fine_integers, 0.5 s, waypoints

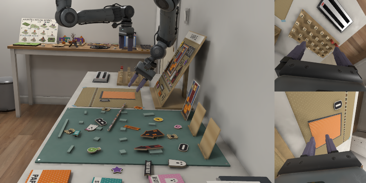R 299 -66 849, -46 26 -85, -74 42 53, 36. L 430 259 993, 0 0 -100, 0 100 0, 94. Base. Camera -387 -1173 1214, 52 81 -29, 85 -53 4
29878,-6589,84873,13969,-24075,-6872,3594,43024,25918,99283,-2,-31415,5,9400,0,0,0

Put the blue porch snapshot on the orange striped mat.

28655,-23881,94452,15351,-26337,-3567,5494,43010,25937,99261,0,-31415,-1,9400,-4,-15,-1
